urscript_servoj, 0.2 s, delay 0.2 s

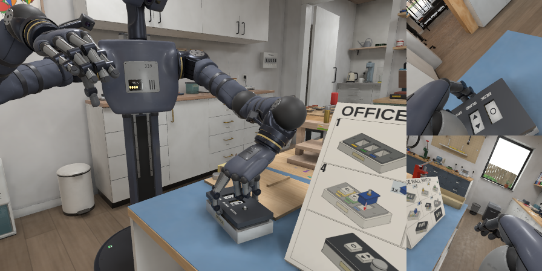R joints 68 44 -50 102 61 -54 35, 638 -118 301, 28 43 -86, 86 28 42, 96, tips 15 -12 123, 21 106 124, 4 106 125, -13 107 122, -28 104 102. L joints 61 17 -40 47 78 -85 -69, 644 138 45, -6 -1 -100, -10 100 0, 80, tips 15 -1 124, 24 -96 125, 6 -96 125, -10 -42 56, -22 -42 51. Torso joints 625. Base. Camera 1099 -92 315, -92 31 -23, 32 95 -2
servoj([1.1853, 0.7685, -0.8647, 1.7844, 1.0714, -0.9494, 0.6160]) # right
rq_move(0) # right
set_thumb([0.015, -0.012, 0.123]) # right
set_index([0.021, 0.106, 0.124]) # right
set_middle([0.004, 0.106, 0.125]) # right
set_ring([-0.013, 0.107, 0.122]) # right
set_little([-0.028, 0.104, 0.102]) # right
servoj([1.0620, 0.2964, -0.7007, 0.8125, 1.3690, -1.4883, -1.1978]) # left
rq_move(42) # left
set_thumb([0.015, -0.001, 0.124]) # left
set_index([0.024, -0.096, 0.125]) # left
set_middle([0.006, -0.096, 0.125]) # left
set_ring([-0.010, -0.042, 0.056]) # left
set_little([-0.022, -0.042, 0.051]) # left
set_torso([0.625])
set_base([0.000, 0.000, 0.0000])

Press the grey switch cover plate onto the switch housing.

servoj([1.0560, 0.2910, -0.7008, 0.7947, 1.3656, -1.4772, -1.2142]) # left
rq_move(80) # left
set_thumb([0.017, -0.025, 0.123]) # left
set_index([0.023, -0.082, 0.126]) # left
set_middle([0.006, -0.085, 0.125]) # left
set_little([-0.021, -0.041, 0.051]) # left
set_base([0.000, 0.000, -0.0001])
